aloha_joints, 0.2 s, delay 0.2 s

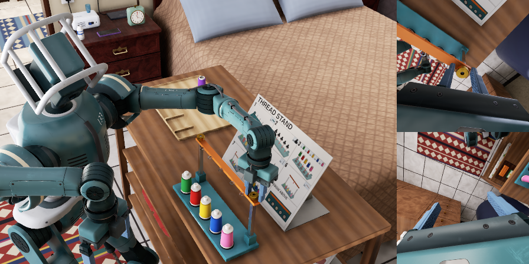R joints -21 137 34 99 -47 87 -149, 414 -290 368, 0 0 -100, 0 100 0, 110. L joints 94 25 -83 64 90 -99 -63, 579 170 227, 0 -1 -100, 98 -22 0, 37. Torso joints 369. Base. Camera 924 -804 1220, -39 70 -60, 88 48 0
[1.637, 0.442, -1.444, 1.122, 1.570, -1.732, -1.104, 0.33, -0.366, 2.392, 0.596, 1.729, -0.816, 1.523, -2.602, 1.00, 0.369, 0.000, 0.000, 0.000]

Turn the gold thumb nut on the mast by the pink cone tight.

[1.641, 0.436, -1.446, 1.110, 1.573, -1.739, -0.224, 0.33, -0.366, 2.393, 0.597, 1.726, -0.814, 1.526, -2.603, 1.00, 0.367, 0.000, 0.000, 0.000]
